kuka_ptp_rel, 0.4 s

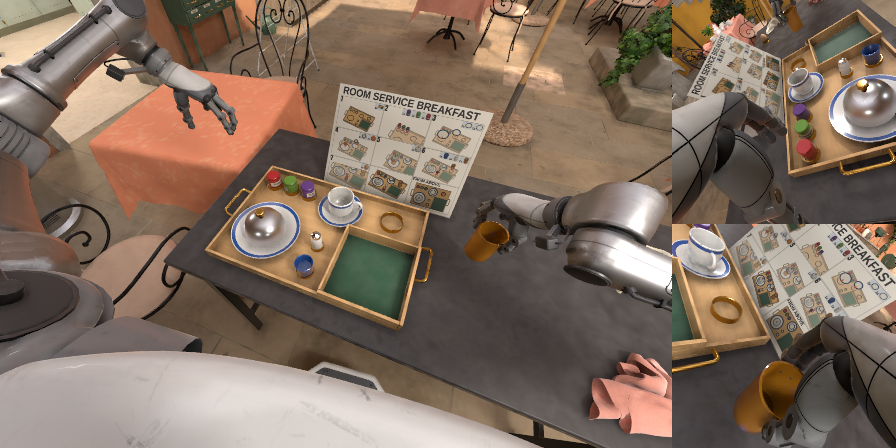R joints 32 73 -49 136 45 -58 42, 524 -243 963, 0 0 -100, 85 53 0, 55, tips 12 13 134, 26 84 135, 6 84 135, -11 46 60. L joints 50 72 -33 74 115 -89 -69, 629 491 1052, 0 0 -100, -16 99 0, 95, tips 10 5 134, 26 -106 136, 6 -107 135, -11 -44 71. Torso joints 770. Base. Head 14 54. Camera 126 19 1458, 56 14 -81, 25 -97 0

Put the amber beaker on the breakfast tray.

R: PTP_REL {A1 7.51, A2 -12.68, A3 -4.04, A4 -3.93, A5 -3.66, A6 -9.66, A7 4.29}
R: GRIP(40.7)
R: SET_thumb({thumb_x -1.0, thumb_y 0.0, thumb_z 0.0})
L: PTP_REL {A1 -0.06, A2 0.08, A3 0.03, A4 0.13, A5 0.05, A6 0.04, A7 0.03}
